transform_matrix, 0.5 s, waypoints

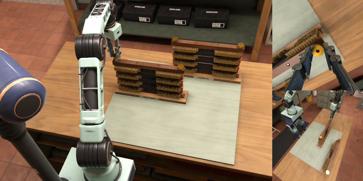R 615 138 1107, -1 0 -100, 32 95 0, 29. Base. Camera -403 -382 2131, 60 26 -76, 27 -96 -11
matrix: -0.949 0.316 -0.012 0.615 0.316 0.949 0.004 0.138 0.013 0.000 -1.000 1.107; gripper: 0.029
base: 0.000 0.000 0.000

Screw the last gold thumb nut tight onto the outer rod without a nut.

matrix: -0.949 0.316 -0.006 0.615 0.316 0.949 0.000 0.138 0.005 -0.002 -1.000 1.103; gripper: 0.000
